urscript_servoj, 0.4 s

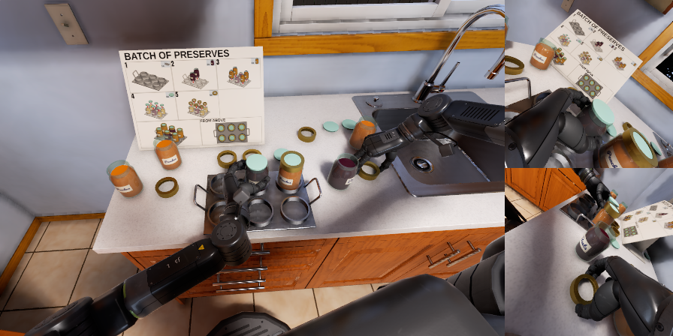R joints 89 79 -118 69 143 -64 -102, 374 -519 18, 0 0 -100, 34 94 0, 57, tips 16 10 125, 24 83 126, 6 81 125, -10 40 65, -21 39 59. L joints 34 7 -79 97 -36 -60 155, 439 -175 69, 45 -85 -28, -88 -47 0, 59, tips 16 -10 124, 24 -84 125, 7 -84 125, -10 -43 56, -22 -42 51. Torso joints 388. Base. Head -20 50. Camera 64 -30 566, 61 -22 -76, -34 -94 0
servoj([1.5549, 1.3785, -2.0616, 1.2019, 2.4913, -1.1216, -1.7772]) # right
rq_move(104) # right
set_thumb([0.016, 0.010, 0.125]) # right
set_index([0.024, 0.083, 0.126]) # right
set_middle([0.006, 0.081, 0.125]) # right
set_ring([-0.010, 0.040, 0.065]) # right
set_little([-0.021, 0.039, 0.059]) # right
servoj([0.5993, 0.1208, -1.3759, 1.6998, -0.6281, -1.0532, 2.7036]) # left
rq_move(98) # left
set_thumb([0.016, -0.010, 0.124]) # left
set_index([0.024, -0.084, 0.125]) # left
set_middle([0.007, -0.084, 0.125]) # left
set_ring([-0.010, -0.043, 0.056]) # left
set_little([-0.022, -0.042, 0.051]) # left
set_torso([0.388])
set_base([0.000, 0.000, 0.0000])
set_head([-0.3507, 0.8683])

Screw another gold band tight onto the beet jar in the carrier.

servoj([1.6814, 1.4132, -1.9759, 1.2483, 2.3576, -1.3181, -1.7007]) # right
rq_move(150) # right
set_thumb([0.018, 0.047, 0.117]) # right
set_index([0.022, 0.065, 0.124]) # right
set_middle([0.006, 0.060, 0.120]) # right
set_ring([-0.010, 0.040, 0.061]) # right
set_little([-0.021, 0.040, 0.055]) # right
rq_move(137) # left
set_thumb([0.019, -0.046, 0.117]) # left
set_index([0.023, -0.065, 0.123]) # left
set_middle([0.006, -0.065, 0.121]) # left
set_ring([-0.010, -0.043, 0.055]) # left
set_little([-0.021, -0.041, 0.051]) # left
set_base([0.000, 0.000, 0.0001])
